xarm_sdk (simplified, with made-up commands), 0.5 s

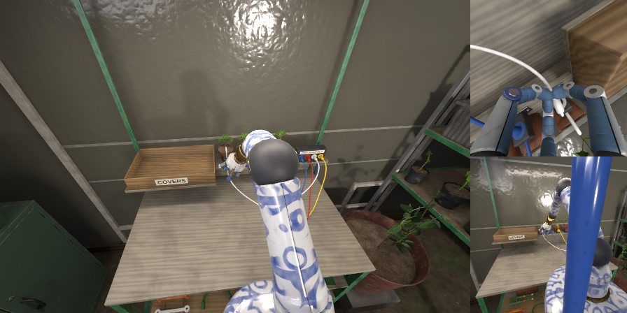R 680 104 198, 47 30 -83, 68 49 56, 0, tips 0 -1 133, 10 8 133, -9 4 132. Base. Camera 26 142 795, 78 -8 -62, -10 -99 0
arm.set_servo_cartesian([679.6, 104.3, 197.9, 146.3, 1.5, 124.7])
arm.set_gripper_position(0)
arm.move_thumb(0.0, -1.4, 133.4)
arm.move_index(9.6, 8.5, 132.8)
arm.move_middle(-8.6, 3.8, 132.4)
base.move(0.0, 0.0, 0.0)

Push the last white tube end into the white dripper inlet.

arm.set_servo_cartesian([654.7, 104.1, 196.9, 147.7, 0.2, 125.2])
arm.move_thumb(0.0, 10.4, 123.4)
arm.move_index(-4.8, -3.1, 120.9)
arm.move_middle(4.9, -2.8, 120.9)
